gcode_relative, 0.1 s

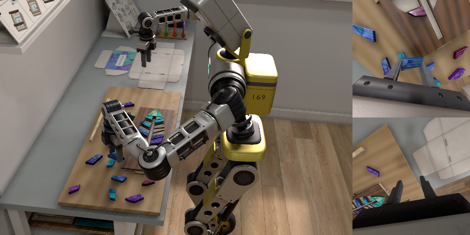R 389 -402 169, 0 0 -100, -29 -96 0, 45. L 438 166 84, 0 1 -100, -63 77 1, 47. Base. Camera 180 1257 1097, 3 -80 -60, -100 -6 3

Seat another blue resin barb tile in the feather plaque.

T2 G91 G1 X-11.5 Y-16.3 Z0.7 A0.2 B0.2 C-10.5 S43.9
